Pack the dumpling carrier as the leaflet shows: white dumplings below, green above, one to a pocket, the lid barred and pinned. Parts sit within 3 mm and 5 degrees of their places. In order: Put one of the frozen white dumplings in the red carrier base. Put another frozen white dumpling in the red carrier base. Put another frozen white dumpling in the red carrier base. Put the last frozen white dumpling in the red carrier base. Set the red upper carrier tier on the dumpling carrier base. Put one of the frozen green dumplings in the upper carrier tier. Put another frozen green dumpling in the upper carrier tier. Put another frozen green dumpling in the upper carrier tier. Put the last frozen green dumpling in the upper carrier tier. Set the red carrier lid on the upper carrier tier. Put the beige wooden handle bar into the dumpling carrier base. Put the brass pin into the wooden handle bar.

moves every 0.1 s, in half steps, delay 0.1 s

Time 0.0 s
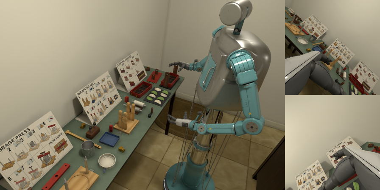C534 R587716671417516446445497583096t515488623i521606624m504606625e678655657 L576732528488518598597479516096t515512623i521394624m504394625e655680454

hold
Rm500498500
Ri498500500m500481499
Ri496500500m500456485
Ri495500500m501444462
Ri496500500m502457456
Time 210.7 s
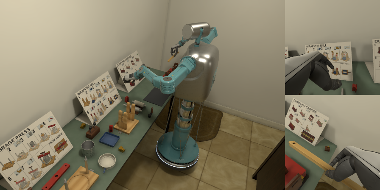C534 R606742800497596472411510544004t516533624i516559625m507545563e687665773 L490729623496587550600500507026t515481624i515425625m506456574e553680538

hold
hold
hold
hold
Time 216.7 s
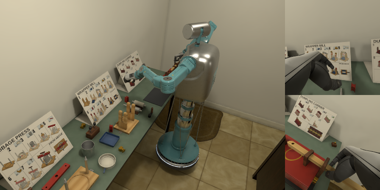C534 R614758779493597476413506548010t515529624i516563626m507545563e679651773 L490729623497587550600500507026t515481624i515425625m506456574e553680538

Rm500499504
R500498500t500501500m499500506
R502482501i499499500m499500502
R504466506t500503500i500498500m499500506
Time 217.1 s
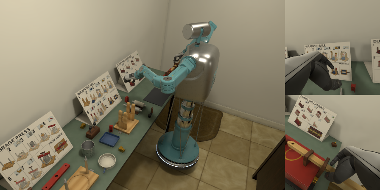C534 R614757779493597476413506548014t515526624i515568625m506544570e679650772 L490729623497587550600500507026t515481624i515425625m506456574e553680538

R513470520498500504500t500505500i500496500m500500504
R520486532495500506500i500496500
R521494538493500510500t500504500i500496500
R527496549493500510500t500503500i500496500e559560476
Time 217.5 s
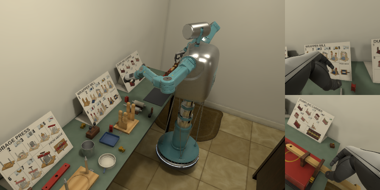C534 R617752784490596473413504548008t515531624i515564625m506544574e692656767 L490729623497587550600500507026t515481624i515425625m506456574e553679538

R533498563491498509500t500501500i500498500
R539500573491498509500
R545500585494500508500t500502499i500498499e518558496
R549500594t501507498i501493498m500500498e504554504
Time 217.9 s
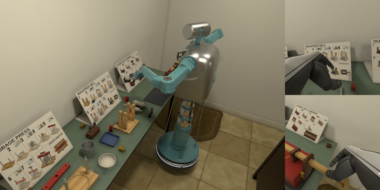C534 R624752797483593467412501548005t515533624i515562625m506544574e698669764 L490729623497587550600500507026t515481624i515425625m506456574e553680538

R547502590t501500500i500499500m500499500e487540518
R541506579t500503499i500497499m500500499e481532520
R527524549t500506498i501494498m500500497e482530518
R512540521t500509497i501491497m500500497e487530512
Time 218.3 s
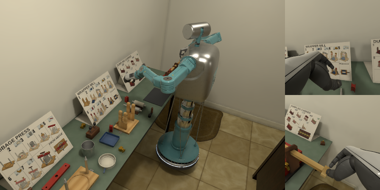C534 R633753815482593467412500548000t516536623i516558624m506543573e695677768 L490729623497587550600500507026t515481624i515425625m506456574e553679538

R499536497m500500497e496522504
R490520484t500504499i500497499m500500497e504510497
R487508476t500493502i499507502m500500504
R488502474t500492503i499508503m500499504
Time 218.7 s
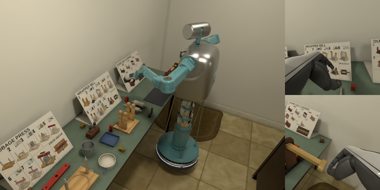C534 R633759814482593467412500548000t516541622i517553623m506544569e695680768 L490729623497587550600500507026t515481624i515425625m506456574e553680538

R487500473m500500505
R485498472
R483496471t500499500
R484498470
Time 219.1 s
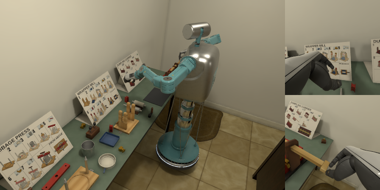C534 R630759809482593467412500548003t515533624i516560625m506543574e697679766 L490729623497587550600500507026t515481624i515425625m506456574e553680538

R480498463
R477500457
R473500451
R472500448
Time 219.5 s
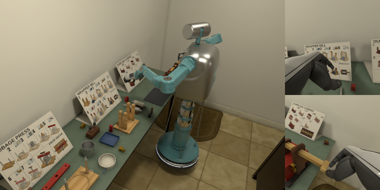C534 R626759801483593467412500548004t515533624i516560626m506544574e699676765 L490729623497587550600500507026t515481624i515425625m506456574e553680538

R471500445
R471500445
R476500454
R480500463
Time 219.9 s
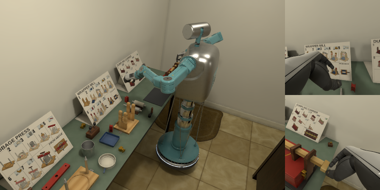C534 R620759790483593467412500548004t515533624i516560626m506544575e699673764 L490729623497587550600500507026t515481624i515425625m506456574e553680538

R485500472
R487500478499498502500
R490500484
R495500488500500500500
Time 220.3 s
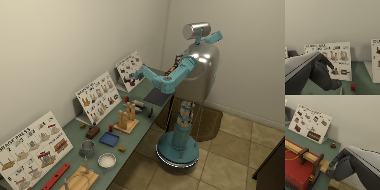C534 R617759784482593467412500548004t515533624i516560626m506544575e697670765 L490729623497587550600500507026t515481624i515425625m506456574e553680538

hold
R499500497
hold
R500500500
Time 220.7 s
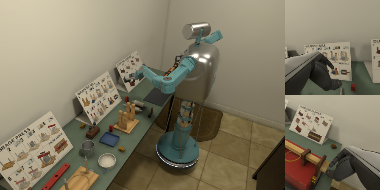C534 R616759782482593467412500548004t515533624i516560626m506544575e697670766 L490729623497587550600500507026t515481624i515425625m506456574e553680538

hold
R507492513
R513482527
R516460530
R511438528t500497500i499502500
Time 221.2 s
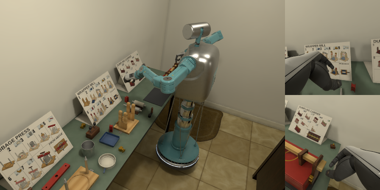C534 R618756785482593467412500548004t515533624i516560626m506544575e698670765 L490729623497587550600500507026t515481624i515425625m506456574e553680538

R487434525t500492500i499508500
R460446522t500490500i499510500
R428472524i500508500
R407494530
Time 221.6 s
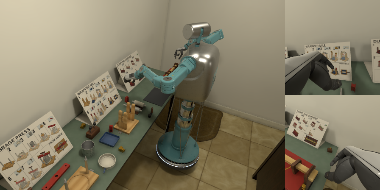C534 R613744791482593467412500548015t515526624i515568626m506544575e699666763 L490729623496587550600500507026t515481624i515425625m506456574e553680538

R395516530503498499500
R396530529509496496500
R396540524520490492500
R398544521531486487500
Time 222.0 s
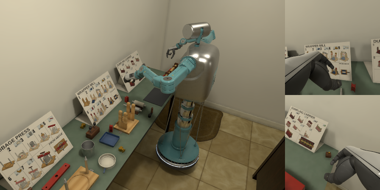C534 R589749798487595472410501544019t515523624i515570626m506544575e679676778 L490729623497587550600500507026t515481624i515425625m506456574e553680538

R401548520541482485500
R401550520547480483500
R401552520550480485500
R402554518552478486500e396556506
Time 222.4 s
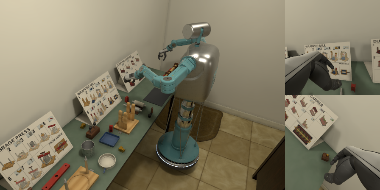C534 R571759802499600497406500533019t515523624i515570626m506544575e665687783 L490729623497587550600500507026t515481624i515425625m506456574e553680538

R403556516551478487500e394554496
R403556516550478489500
R410558515547480492500
R417556514541482494500
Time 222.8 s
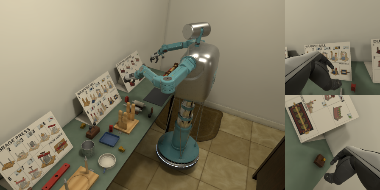C534 R551770807506595532402500518019t515523624i515570626m506544575e643700782 L490729623496587550600500507026t515481624i515425625m506456574e553680538

R434546512531486496500
R451532509520490496500
R475516505
R492506503504498500500
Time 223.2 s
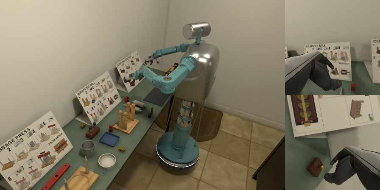C534 R538779810505587549401501510019t515523624i515570626m506544575e625709776 L490729623497587550600500507026t515481624i515425625m506456574e553680538

hold
hold
R500516500499500502500
R502532501
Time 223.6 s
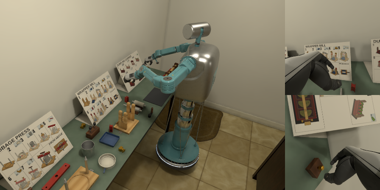C534 R538779810505586550400500510019t515523624i515570626m506544575e625709776 L490729623497587550600500507026t515481624i515425625m506456574e553680538

R502536501
R502530501
R500524500
R500518500
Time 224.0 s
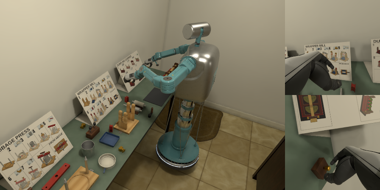C534 R538786810505587550400500510019t515523624i515570626m506544575e624712774 L490729623497587550600500507026t515481624i515425625m506456574e553680538

R501510498
hold
R500500500
Rt500502500i500497500
Rt500505500i500494500
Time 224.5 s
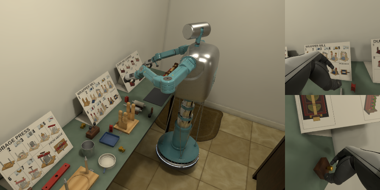C534 R538788810505587550400500510019t515523624i515570626m506544575e623714773 L490729623497587550600500507026t515481624i515425625m506456574e553680538

hold
Rt500504500i500494500
Rt500503500i500494500
Rt500503500i500494500
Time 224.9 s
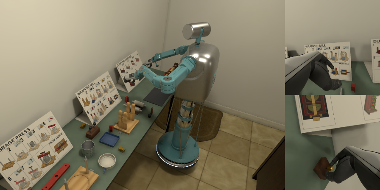C534 R538788810505587550400500510010t515528624i515563626m506544575e623714773 L490729623497587550600500507026t515481624i515425625m506456574e553680538

Rt500503500i501494500
Rt500504500i501494500
Rt500504500i501494500
Rt500501500i500497499
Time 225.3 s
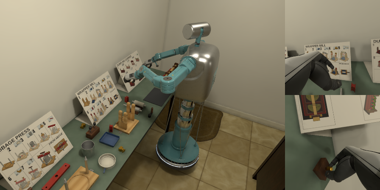C534 R538788810505587550400500510005t515531624i516558626m506544575e623714773 L490729623497587550600500507026t515481624i515425625m506456574e553680538

Rt500504498i501494497m500500498
Rt501509497i502490496m500500497
Rt501511497i502490496
Rm500500497
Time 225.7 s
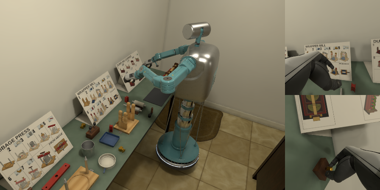C534 R538788810505587550400500510004t515531624i517556625m506544572e623714773 L490729623497587550600500507026t515481624i515425625m506456574e553680538

Rm500500497
Rm500500497
Rm500500497
hold
Rm500500497
R500498500
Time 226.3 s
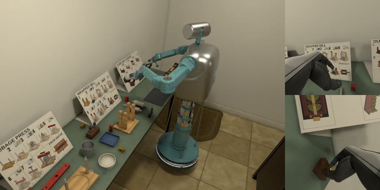C534 R538788810505587550400500510004t515531624i517556625m507544567e623714773 L490729623497587550600500507026t515481624i515425625m506456574e553680538

R500490500m500500497
R500482500
R500476500m500500497
R500474500
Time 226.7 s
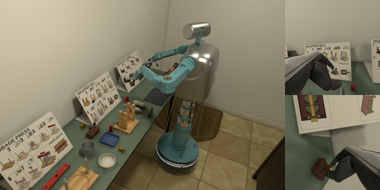C534 R538785810504587550400500510004t515531624i517556625m507544564e624712774 L490729623497587550600500507026t515481624i515425625m506456574e553680538

R502470501
R502460496
R504440484e521466521
R507420472
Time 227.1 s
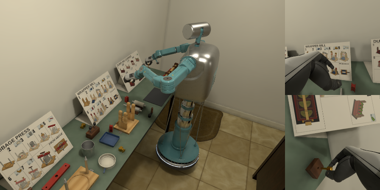C534 R538778810504587550400500510004t515531624i517556625m507544563e626710776 L490729623497587550600500507026t515481624i515425625m506456574e553680538

R513408460
R514408453
R513422457
R506442465
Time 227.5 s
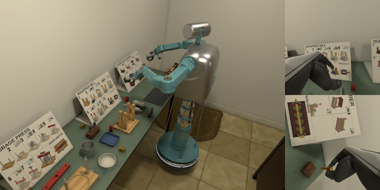C534 R541759801504587550400499510004t515531624i517556625m507544563e633702781 L490729623497587550600500507026t515481624i515425625m506456574e553680538

R504468479
hold
Rt502510497i501491497m500501500
hold
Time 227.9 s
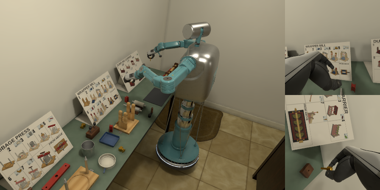C534 R541753797504587550400500510004t515531624i517556625m507544563e634699782 L490729623497587550600500507026t515481624i515425625m506456574e553680538

B499501500
B495504500
B486510500
B475518500
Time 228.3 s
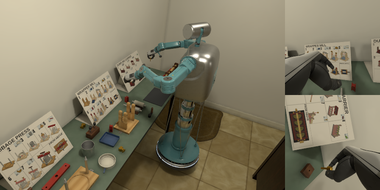C534 R542754795505587549400500510004t516532624i516557625m507545563e636699779 L491730621497587549600500507026t515481624i515425625m506456574e555680535

B466525500
B459530499
B453534499
B450536499
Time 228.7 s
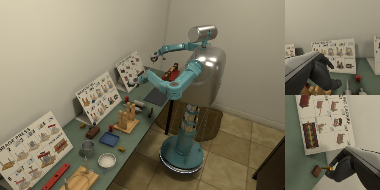C534 R551753779505587550400500510004t516532624i516557625m507545563e643699766 L500729604497587550600500506026t515481624i515425625m506456574e562680522

B450537500
B451535500
B455533499
B460529499
